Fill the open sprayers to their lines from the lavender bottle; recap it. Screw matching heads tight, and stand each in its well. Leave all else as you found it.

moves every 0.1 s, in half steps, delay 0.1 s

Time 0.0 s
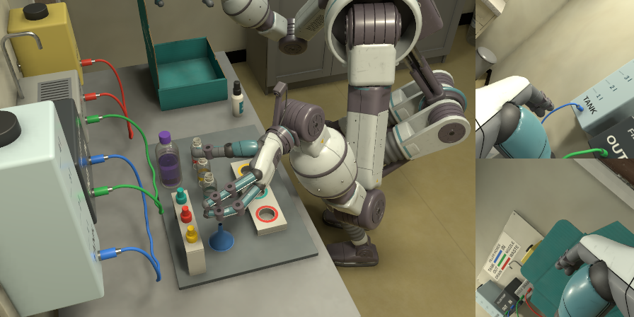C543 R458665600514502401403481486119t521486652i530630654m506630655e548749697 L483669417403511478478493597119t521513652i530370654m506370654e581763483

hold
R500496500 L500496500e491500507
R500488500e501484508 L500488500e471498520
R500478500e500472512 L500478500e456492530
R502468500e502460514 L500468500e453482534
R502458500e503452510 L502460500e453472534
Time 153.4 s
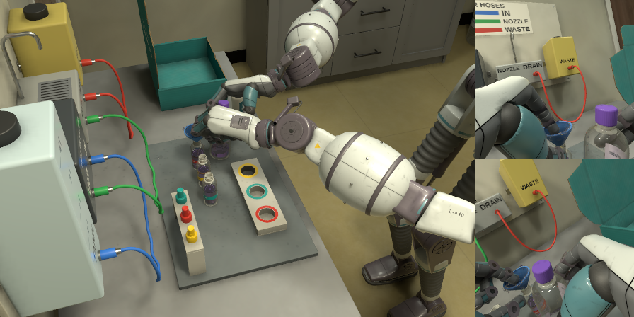C543 R489703498459556428413500549046t521524653i530590655m506589655e573679631 L477696479446574540582557506009t522464653i524423655m509446592e620681391

hold
hold
hold
Rt502533491i499477494
Lt500498500i500503500
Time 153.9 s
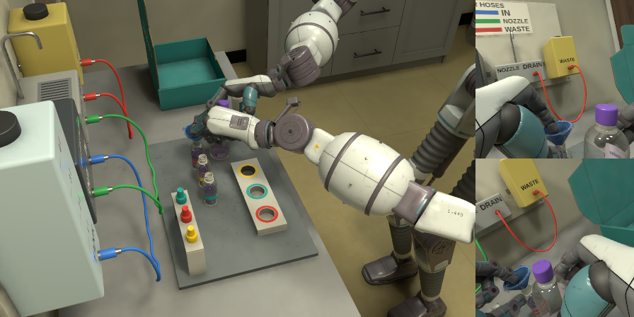C543 R489703498459556428413500549046t521524653i530590655m506589655e573679631 L476697479446574540582557506009t522463653i524421655m509446593e620681392

Lt500497500i500504500
Li500504500
Lt500497500i501505500
Lt500497500i501505500
hold
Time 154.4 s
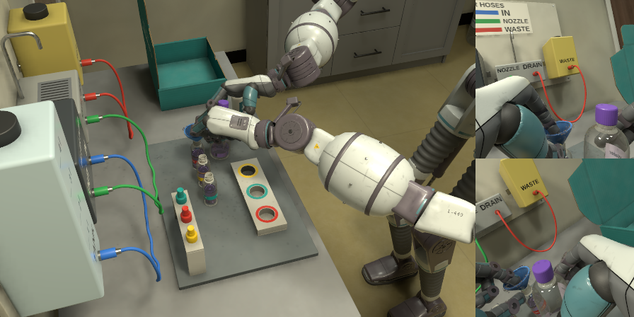C543 R489703498459556428413499549046t522524653i530590655m506589655e573679631 L476697479446574540582557506003t522459653i524426655m509446593e620681392

Lt500497500i500505500
Li500504500
Lt499497500i500505500
Lt499497500i500505500
Lt500497500
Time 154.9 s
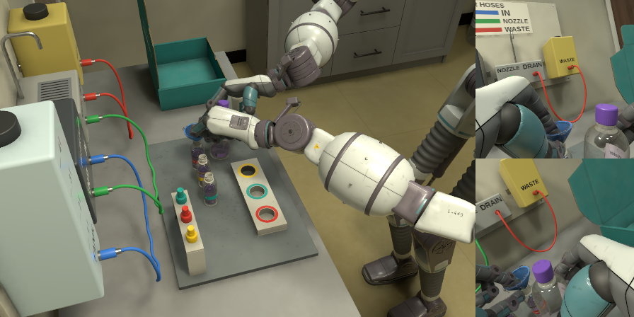C543 R489703498459556428413499549046t522524653i530590655m506589655e573679631 L476697479446574540582557506000t521455653i525432655m509446593e620681392

Lt500497501i500502500
Lt500501500i500502499
Lt501497499i501506498m500500498
Lt501493497i502509497m500501496
Lt501490497i501508497
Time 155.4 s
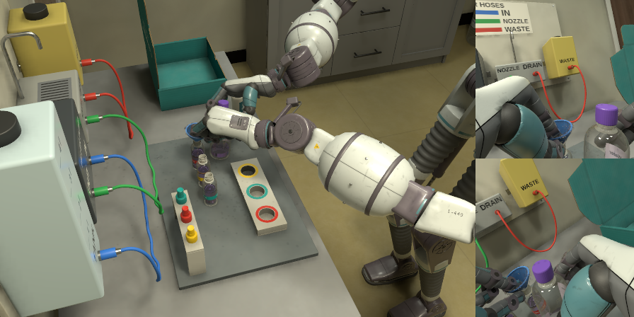C543 R489703498459556428413499549046t522524653i530590655m506589655e573679631 L476697479446574540582557506000t521456654i525438654m509446592e620681392

Lt501487497i501509497m500500496
Lm500500496
L500500500500500498500m500500496
L500498500501500496500m500500496
R500502502502500498500 L498496502501500494500
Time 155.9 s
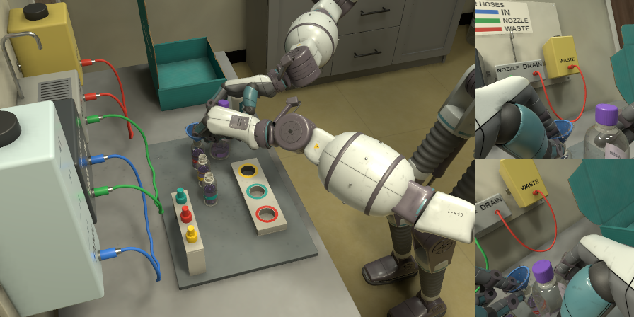C543 R489703498459556428413499549046t522524653i530590655m506589655e573679631 L476697479446574541583556507000t521454654i525438654m509447586e620681392

R499498506507500495500 L496494501499500490500t501488496m500500496
R497492510513502492500e474484500 L494488501500500486500e465462475
R490482515520502489500e460476499 L494478499500500486500m500500497
R479472517522500487500e452470496 L496472499500502488500m500499497
R463468517520500489500e450468493 L500466498499502492500
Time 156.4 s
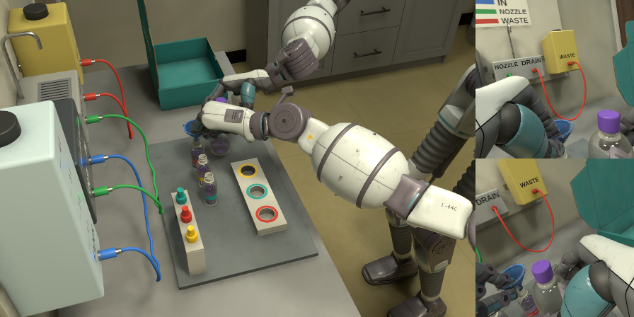C543 R488702501462565434413499550046t521524653i530590655m506589655e569676631 L476693479453579541587548507000t521454653i525438654m509446581e614675387

R448470515515500492500e453470490 L503458492
R430476507e458476484 L510456485500500498500m500499499
R422484495e461486475 L516460472
R418490479500498500500e461496462 L521464461
R422496463e459504448 L527470449
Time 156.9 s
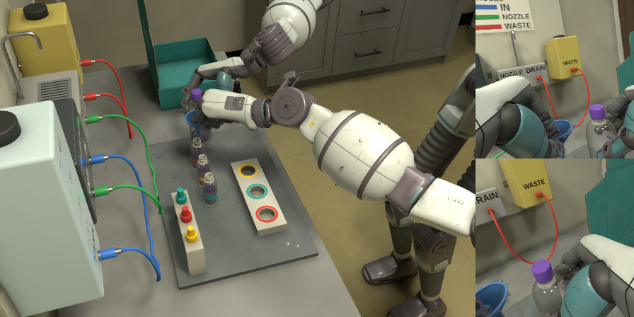C543 R472696502465572440413499549046t521524653i530590655m506589655e558670628 L478683475456580541589546507000t521454653i525438654m509445579e612667381

R428500448e458508436 L530470445
R442502438500500500500e462512426 L530472445
R455508429e466516423 L527476453
R470512425500498500500e472520422 L521482463
R486518425e482522427 L513486476
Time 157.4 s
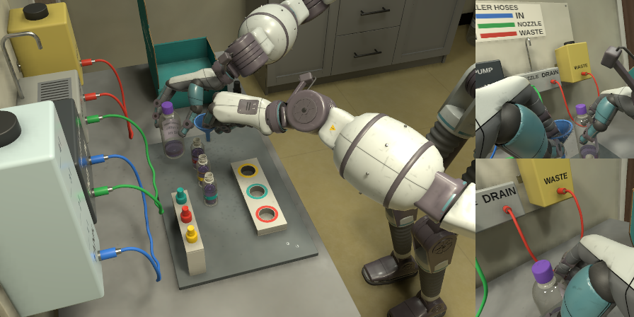C543 R457697488467572439412500548046t521524653i530590655m506589655e548672612 L485676463456580541589546507000t521454653i525438654m509445578e620658371

R497520431e488520436 L508490487
R506524442500500502500e495520447 L505496495
R508524459e499516460
R508522473e503514474
R504516486e504508484
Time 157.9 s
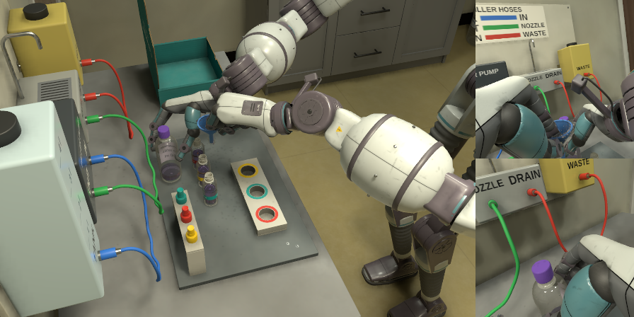C543 R457703473467572439412500548046t521524653i530590655m506589655e545677598 L487675460456580541589546507000t521454653i525438654m509445578e623656368

R503512494e503506492
R500506498e502502498
R500506500e500502498
R500506500e500500498
Re500502498
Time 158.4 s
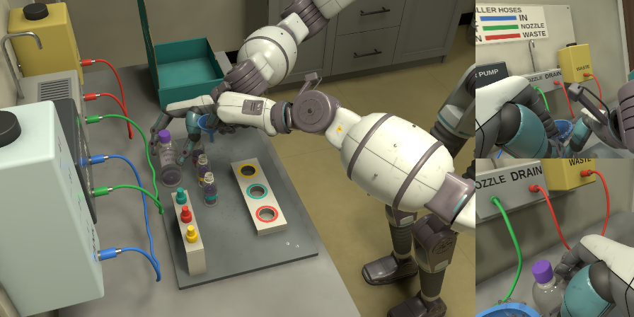C543 R457704472466572439412499548046t521524653i530590655m506589655e546678596 L487675460456580541589546507000t521454653i525438654m509445578e623655368

hold
hold
Rt501519497i500487498m501494499
R500504498t500502500i500499500m500499500
R500502498t500499500i500501500m500501500
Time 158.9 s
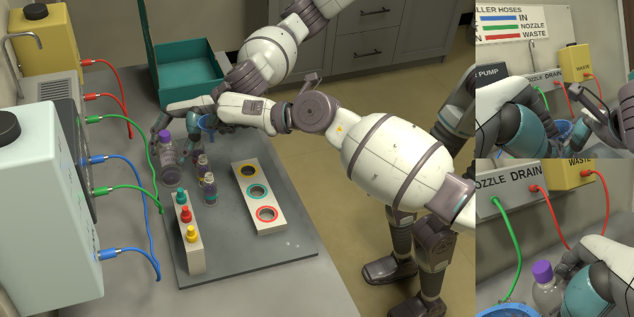C543 R457704472466572439412499548046t522523653i530590655m506590655e546678596 L487675460456580541589546507000t521454653i525438654m509445578e623656368

hold
R498500500t500500499i499500500m500501500
Ri500501500m500501500
R500500500t500497500i500504500m500504500
Rt500495500i500508499m500509499
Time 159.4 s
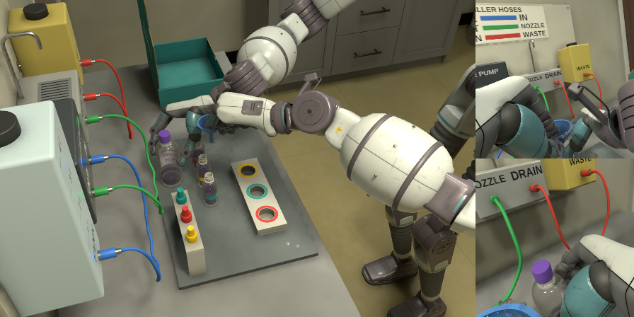C543 R457704472467572439412499548052t522520653i530593655m506592655e546678596 L487675460456580541589546507000t521454653i525438654m509445578e623656368

R502494502t500491500i500510499m500511499
R501488504t500495500i500506500m500508500
R505476511m500503500
R508466513e494486515
R509454519e493482523
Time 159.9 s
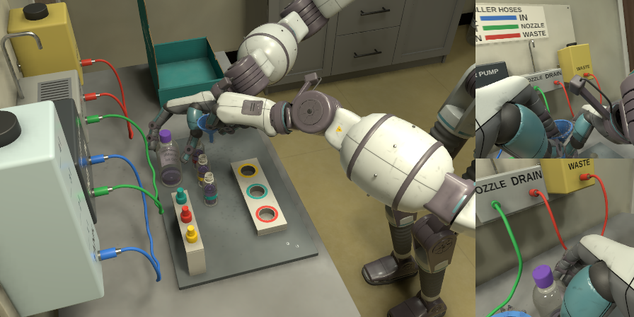C543 R458701473467572439412499548069t521513653i530603655m506603655e546677597 L487675460456580541589546507000t521454653i525438654m509445578e623655368

R513448526498500502500e496482532
R516452543494498503500e507484553 L500502500
R519454557487494504500e522484578
R522456578481492507500e538478604
R524458590475490509500t500501500e552474620
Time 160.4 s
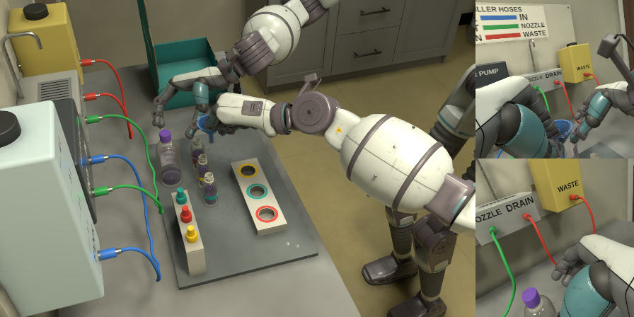C543 R461688483466567434411500546069t521513653i530602655m506603654e547673608 L487675460456580541589546507000t521454653i525438654m509445578e623655368

R524466590474490511500e559470617
R522470578477490509500
R515478554483492508500
R510488534
R504496515496498501500
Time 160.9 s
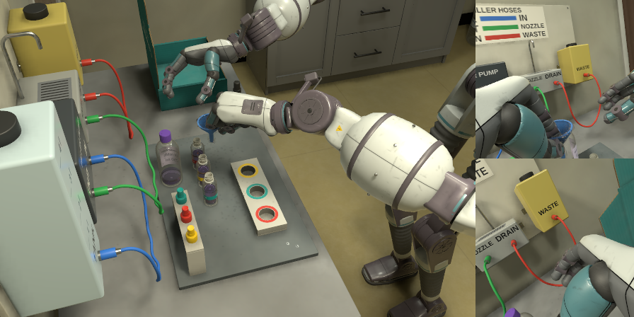C543 R467680501467552421408501539068t522514653i530602655m506603654e559666633 L487674460456580541589546507000t521454653i525438654m509445578e623655368

hold
hold
hold
hold
Rt500497501i499504501m500494498
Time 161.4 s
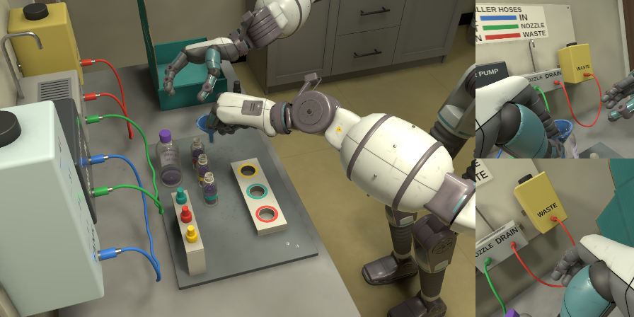C543 R467679502467551420408501539068t522514653i530602655m506603654e561665636 L487675460456580541589546507000t521454653i525438654m509445578e623655368

Rt500489501i497513501m500478487
Rt500479500i494520500m501461467
Rt500478498i493518498m502460452
Rt500483498i495514497m504475454
Rm502491472
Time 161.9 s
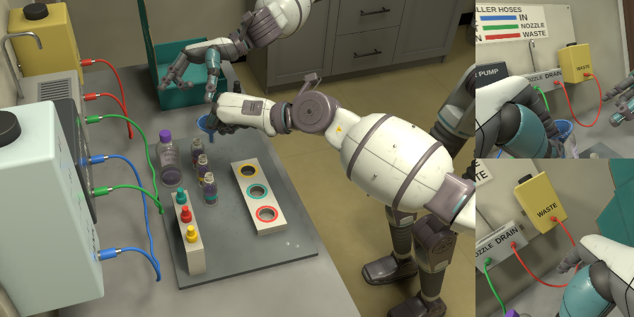C543 R467679502467551420408501539079t521492653i523624655m508559613e561665636 L487675460456580541589546507000t521454653i525438654m509445578e623655368

hold
Rm500500496
Rt500504501i499494501
R502498502498500502500t500508501i499490502 L500498502501500496500
R507496505497502504500t500511501i500488501 L499498504503498490500
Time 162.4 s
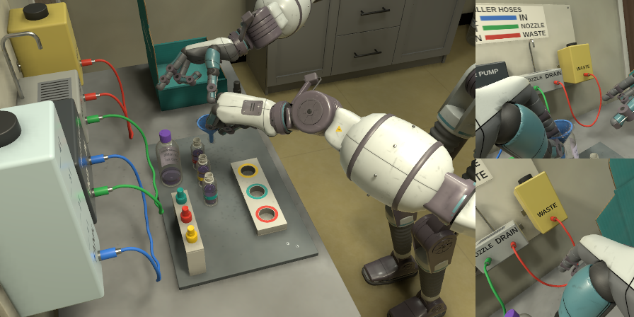C543 R467679502467551420408501539081t521489652i521626654m508555593e561665636 L487675460456580541589546507000t521454653i525438654m509445578e623655368

R519494511495506507500t500511500i500489500 L499494506509498481500
R530492516493508509500t500511500i500489500 L499494510512498467500
R539490521488510513500t500511500i500489500e548524515 L496488514518496458500
R545486522488510516500t500511500i500489500e558528516 L498488518521496450500
R551488525486512516500t500511500i500489500e567534511 L500490518521496446500
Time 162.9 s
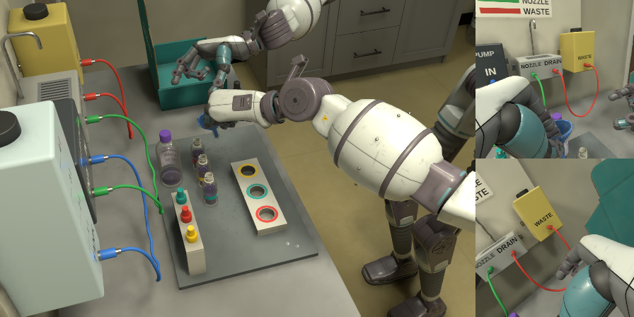C543 R473677506459543420410497544054t522506653i521607654m508555593e568669638 L487673463474583549597522513000t521454653i525438654m509445578e616649367

R551484525486512516500t500511500i500489500e570538507 L498486516522496444500
R551486523486512516500t500511500i501489500e572538504 L498490518522496444500
R551488523485512518500t500510500i501489500e573538500 L498494518522496444500
R550486521485514518500t500509500i501489500e575538494 L498490518521496446500
R552488519486514516500t500509500i501490500e576540488 L500492518521496446500
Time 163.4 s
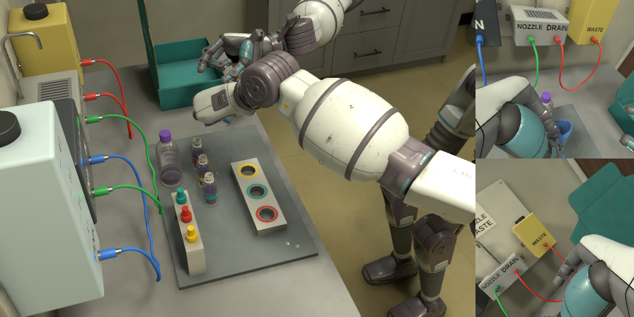C543 R485672512445527421417490554030t522522653i522590654m508554593e585677641 L488670468510574566595473516000t521454653i525438654m509445578e602642369

R553490509486512516500t500509500i500496500e574544478 L500494518521496446500
R553494499488512516500t500509500i500496500e572548471 L502498518522496444500
R552498487488510516500t500503499i500495499m500500499e568550459 L502500518522494444500
R553496479488510516500t500499500i500501500m500499500e567550451 L500500518521494446500
R556500475488510515500t500501500i500499500m500500501e566548448 L502506518521496446500
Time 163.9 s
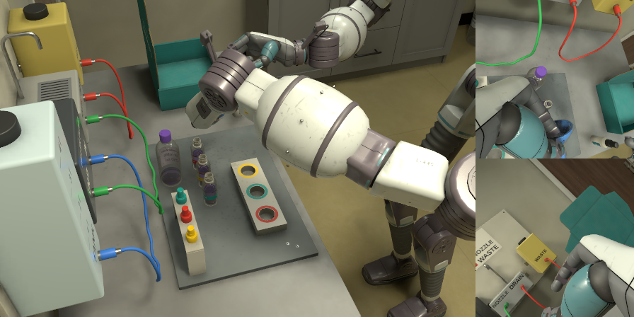C543 R497669513435510425424485564014t522533653i523581654m508554592e602688635 L490668474536548580571430510000t521454653i525438654m509445578e590640377

R556500475488510515500t501507499i501495499m500500499e564544448 L503506521523496447500
R552498475488510515500t500499500i500502500m500501500e557538449 L503504521523496447500
R548500476488508513500t500501500i500501500 L505508521521496446500
R535498477490506511500t500508499i501493499m500500499 L505506521521496446500
R519498478493504509500t501520495i502482495m500499496 L507508521521496446500
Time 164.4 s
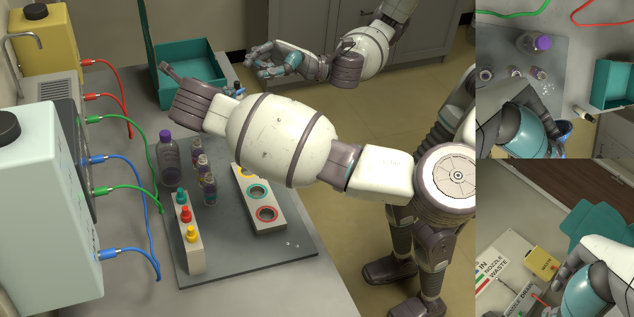C543 R510668508428496431432484572014t522534653i523582654m508555593e618698623 L491668479547510588531405495000t521454653i525438654m509445578e582645386

R503498480495504505500t499499501i499502501m500500501 L507506521521496450500
R492500485t499492502i498508502m500500502 L506506519520496456500
R489500488 L504504513515496466500
R491498493 L503502508509498477500
R495498495i500501500 L503500505506500489500
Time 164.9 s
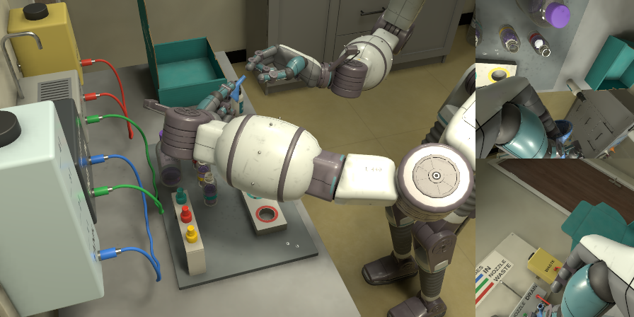C543 R510667504426492433435484574012t521535653i523580655m509554593e620702616 L492668484541479589495402479000t521454653i525438654m509445578e579652395

hold
R500502500
hold
hold
R498500498
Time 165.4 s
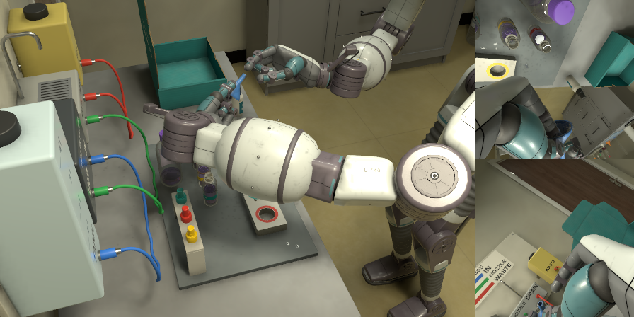C543 R510667504426492433434484574013t521534654i523581655m509554593e619702615 L493667484540476588492403477000t521454653i525438654m509445578e579653396

R495500495
R489498490
R484498488
R478496483e476506485
R476496481
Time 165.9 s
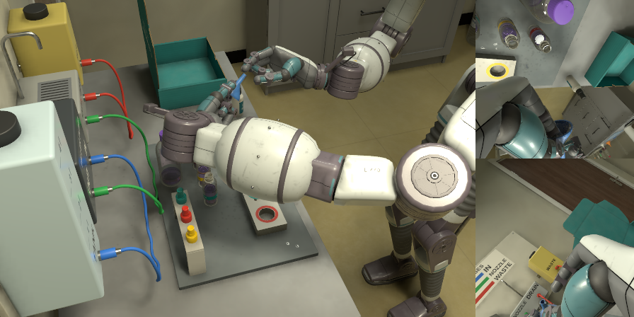C543 R507667502426492433435484574013t521534654i523581655m509554593e618703613 L493667484540476588492403477000t521454653i525438654m509445578e579653396

R478496481
R482498483
R487498488
R493498493
R497500495
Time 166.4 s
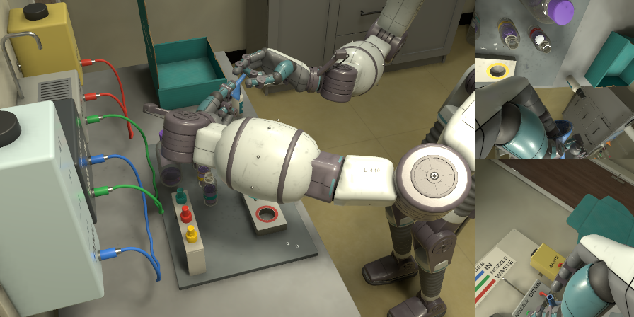C543 R503666498426492433435484574013t521534654i523581655m509554593e613704608 L493667484540476588492403477000t521454653i525438654m509445578e579653396

hold
hold
hold
hold
hold
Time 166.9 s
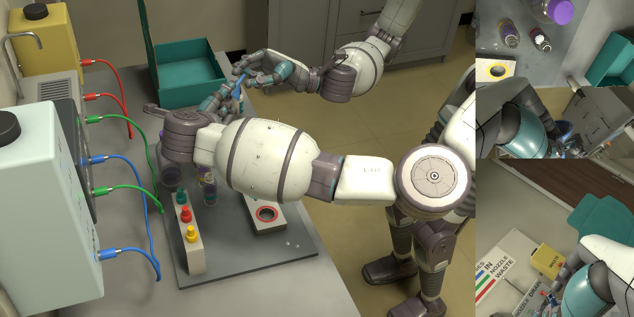C543 R502666497426492433434484574013t521534654i523581655m509554593e612705607 L493667484540476588492403477000t521454653i525438654m509445578e579653396

hold
hold
Rt500505500i500498501
Rt500506500i500496501
Rt500506500i500495500
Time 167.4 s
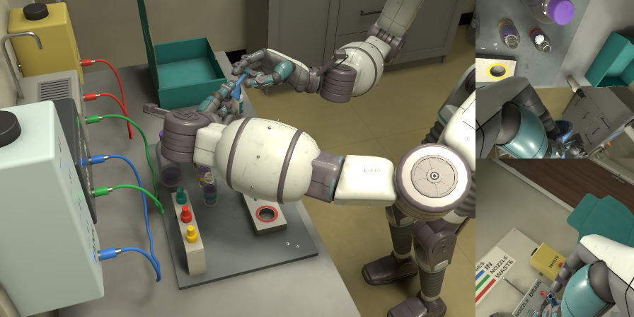C543 R502666497426492433434484574010t521537654i523580655m509554593e612705607 L493667484540476588492403477000t521454653i525438654m509445578e579653396

Rt500506500i501493500
Rt500505500i501493500
Rt500505500i501494500
Rt500505500i501493500
Rt500501500
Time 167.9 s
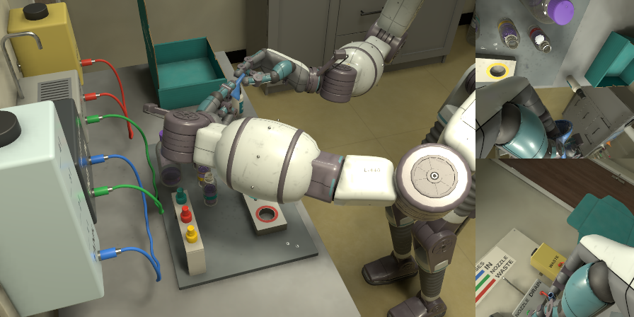C543 R502666497426492433434484574000t521544654i524571656m509554593e612705607 L493667484540476588492403477000t521454653i525438654m509445578e579653396

Rt501505498i501494498m500500499
R500498500t501510496i502490496m500499496
Rt501514495i502489495
Rm500500496
Rt502513496i502488496m500500496
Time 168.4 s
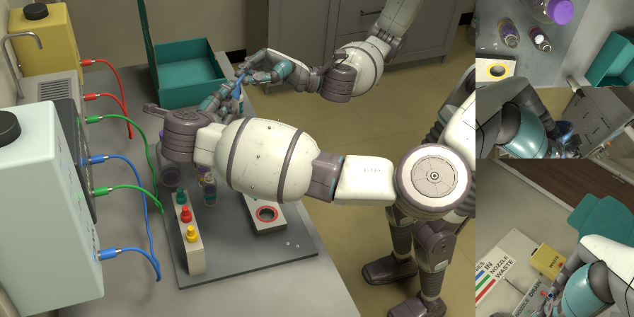C543 R502666497426492433434484574000t521545653i525569655m509554589e612705607 L493667484540476588492403477000t521454653i525438654m509445578e579653396

Rm500500496
Rm500500496
hold
Rm500500496
hold
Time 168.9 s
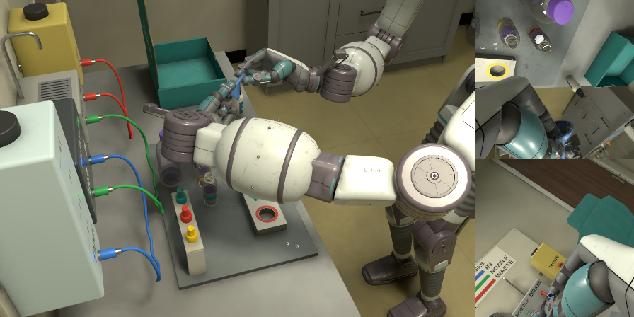C543 R502666497426492433434484574000t521545653i525569655m509554584e612705607 L493667484540476588492403477000t521454653i525438654m509445578e579653396

Rm500500496
hold
Rm500501498
Lt501491498i501508497
Lt500497499i500503499
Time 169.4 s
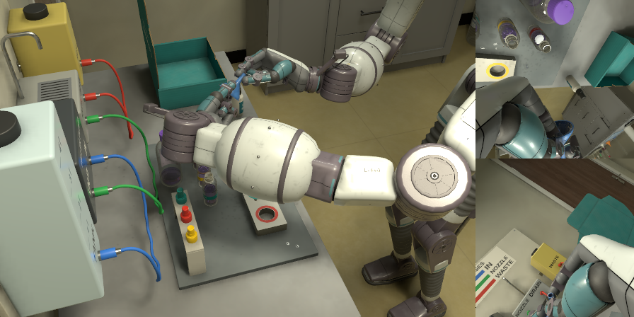C543 R502666497426492433434484574000t521545653i525569655m509555579e612705607 L493667484540476588492403477000t521454653i525438654m509445578e579653396

Lt500501500i500499500
hold
Lt501501500
Lt501501500i500499501
Lt501503500i500497501
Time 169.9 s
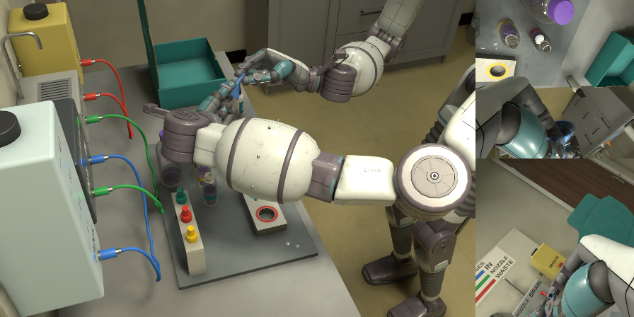C543 R502666497426492433434484574000t521545653i525569655m509555579e612705607 L493667484540476588492403477000t520456653i525436655m509445578e579653396

Lt501506499i499492500m500501504
Lt500509500i498488500m500500507
Lt500509500i497484500m500500507
Rt504512497m500501499 Lt500505500i499491499m500500508
Li500496500m499499505
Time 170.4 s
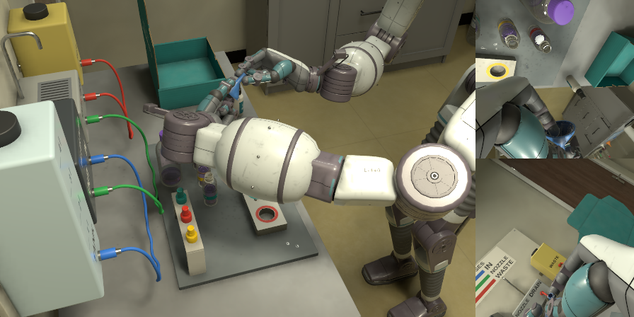C543 R502666497426492433434484574000t521545653i525569655m509555579e612705607 L493667484540476588492403477012t521465653i523422655m509445585e579653396

Lt500499500m500500503
Lt500498500m500500503
Lt500497500m500500502
Lm500500502
Lm500501502
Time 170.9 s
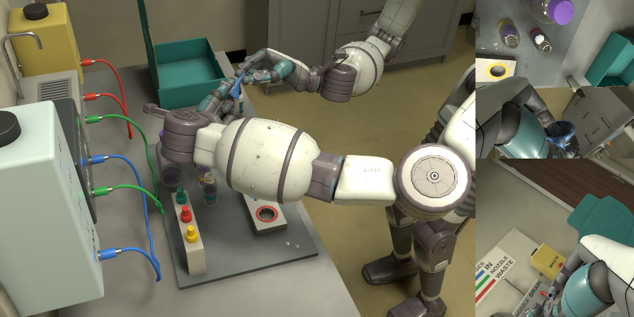C543 R502666497426492433434484574000t522545653i525570655m509556578e612705607 L493667484540476588492403477011t521464653i524420655m509445591e579653396

R502500502 L498500498
R505498507 L497502494
R508496513 L494502487
R508496517500498498500 L493504481498502502500
R505498507503498496500 L492500469495506509500
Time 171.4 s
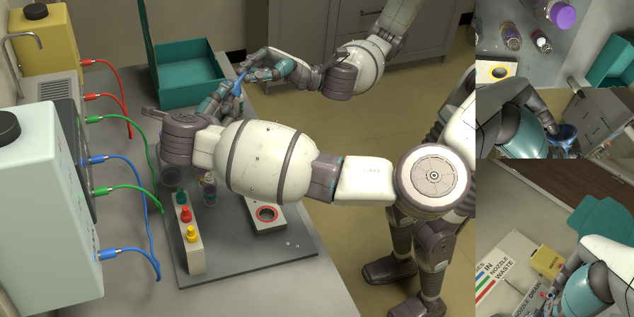C543 R503666499427492433434484574000t522545653i525570655m509556578e613704609 L492668482540476588492403477010t521463653i524420655m509446593e579652396

R502502488507496493500 L492496457493510519500
R495506459512496487500e475506478 L494490441490516529500
R488512436517494482500e459510460 L495486431485522536500
R483514417519492478500e449514443 L496482425482524542500
R482518413519492476500e446512434 L498482423482526546500
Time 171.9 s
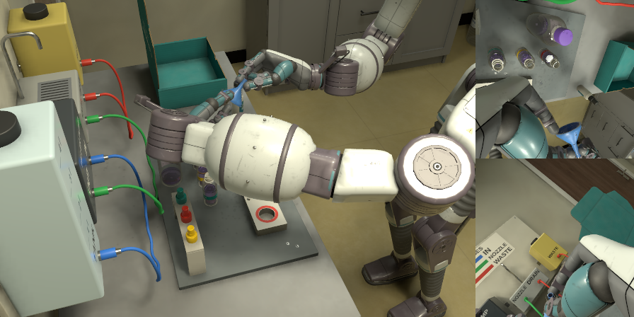C543 R503668491429505430430484569000t522545653i525570655m509556578e609705606 L491666469555494583512402486010t521463653i524420655m509446593e577646393

R482518411519492476500e441510429 L500480423482528546500
R482516411519490476500e439506427 L500478423482528546500
R482518411521490477500e440504423 L502480428482526544500
R482516411521490477500e440500419 L502480426482526544500
R482516409521492477500e439496415 L502478426482526546500
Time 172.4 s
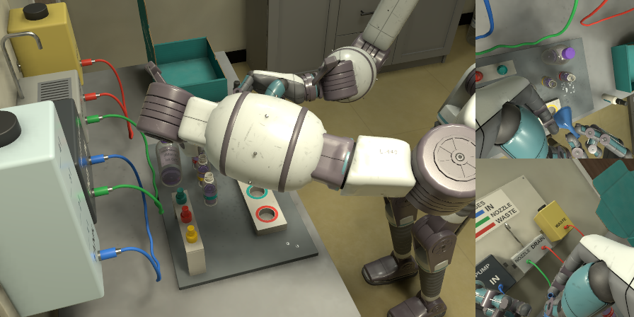C543 R499674468438530427422487561000t522545653i525570655m509556578e595707588 L492663449567531567547412494010t521463653i524420655m509446593e578634384

R480516409519492476500e435488416 L504484424482526546500
R480518409519492476500e411474429 L506488426484526546500
R480516412519492476500e409468429 L506494426484526544500
R480516412521490477500e426470419 L506500426482526544500
R480518410521490477500e448474408 L506504426482526544500
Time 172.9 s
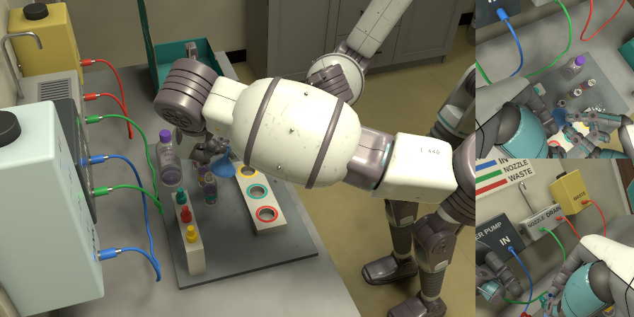C543 R494679445452553431416494554000t522545653i525570655m509556578e577703568 L493661429561566544576435492010t521463653i524420655m509446593e587627373

R482518413519492478500e458472410 L510506427484526546500
R484524421517492480500e467472419 L510510427484526546500
R486534440514494484500e480480441 L510510425484526546500
R489542460510496489500t504512496e493490465 L510506427484526546500
R494556481505498495500e505502491 L512510427482526544500
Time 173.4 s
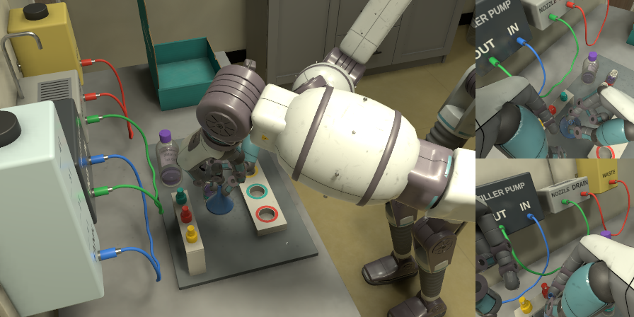C543 R491687426466570437412500547000t522545653i525570655m509556578e567696547 L494664409536591520592467480010t521463653i524420655m509446593e603626362

R499562494e513510508 L512510429482524544500
R500566500e518512515 L511510433484522540500
R500564500e518512515 L510510441487520535500
R500558500e516510512 L506506458493514525500
R500552502e513510510 L503506474496508518500
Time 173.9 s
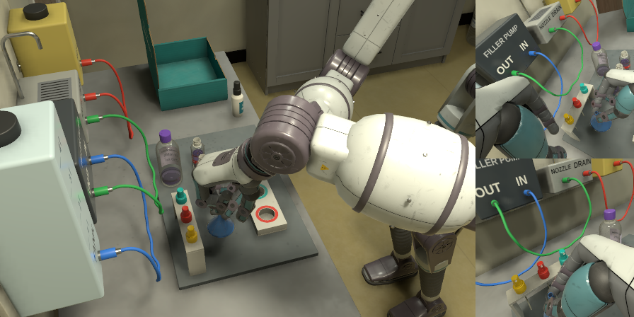C543 R491702424468571437412501547000t523545653i525570655m509556578e570698548 L496667392505600501593495464010t521463653i524420655m509446593e623626354

R500538502e511508508 L502506488497504508500
R500524502e506504503 L501502496
hold
R500504500
hold
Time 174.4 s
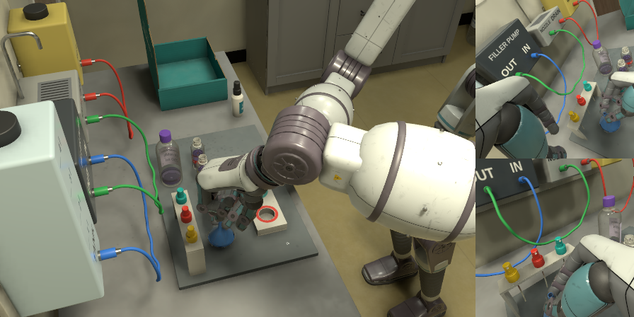C543 R491709425468571437412501547000t523545653i525570655m509556578e572699549 L496668389500600500592500462010t521463653i524420655m509446593e628627353

hold
Lt500502501i500498501m500500501
Lt500512502i500486502m499498513
Lt500530503i500469502m498488538
Lt501538500i504462499m497453555
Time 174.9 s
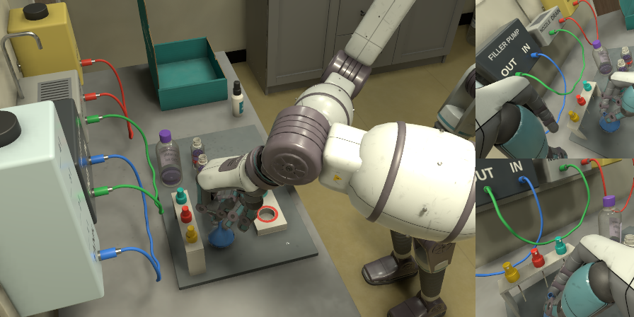C543 R491710425468571437412501547000t523545653i525570655m509556578e572700549 L496668389500600500592499462020t521469655i523412657m508446601e628627353

Lt501537497i506465496m498429546
Lt500525496i506479496m499437523
Lm500467504
Lm500488499
hold
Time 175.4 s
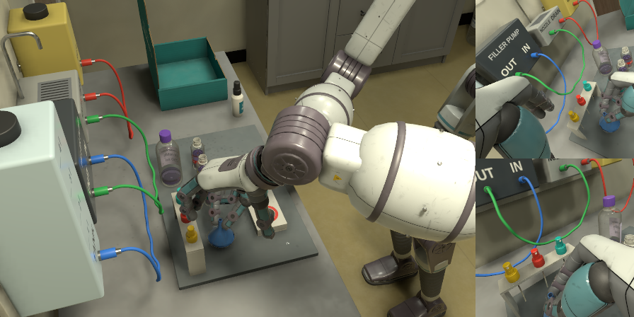C543 R491709425468571437412501547000t523545653i525570655m509556578e572700549 L496668389500600500592499462119t521513652i530371654m506373655e628627353

Lt500492501i500506501m500503500
R500502500 Lt500488501i500509501m500509500
R500506500 Lt500486501i500511501m500512500
R500512500 Lt500488500i500510500m500511500
R502514498 Lt500489500i500510500m500511500
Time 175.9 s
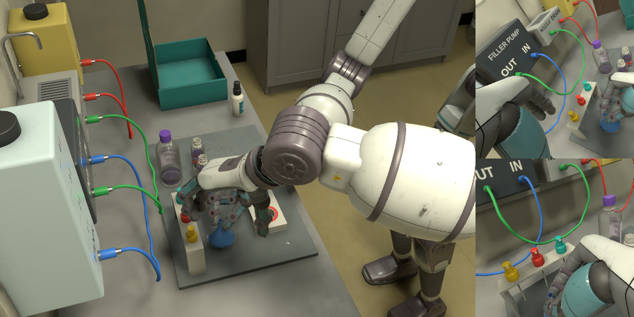C543 R491710425468571437412501547000t523545653i525570655m509556578e572700549 L496668389500600500592499462099t522500653i530381655m506381654e628627353

R502514498500500502500 Lt500489500i500511500m500511500
R500512500 Lt500489500i500511500m500511500
R500510500 Lt500489500i500511500m500511500
Lt500489500i500511500m500511500
Lt500491500i500511500m500511500
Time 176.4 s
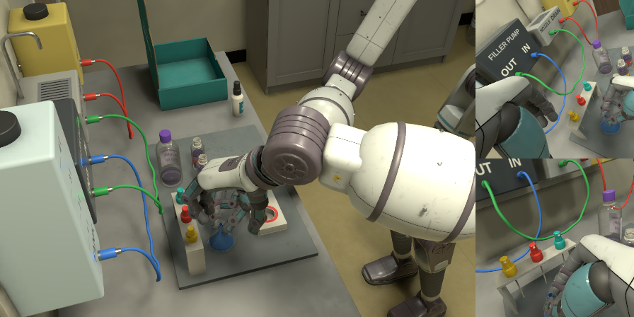C543 R491713424467571437412500547000t523545653i525570655m509556578e573700550 L496668389500600500592499462065t521484653i530398655m506398654e628627353

Lt500491500i500511500m500511500
Lt500492500i500511500m500511500
Lt500492500i500506500m500505500
Rt503510497i501489496 Lt500498500i500506500m500505500
Rt501504499i500495499 Lt500498500i500503500m500504500
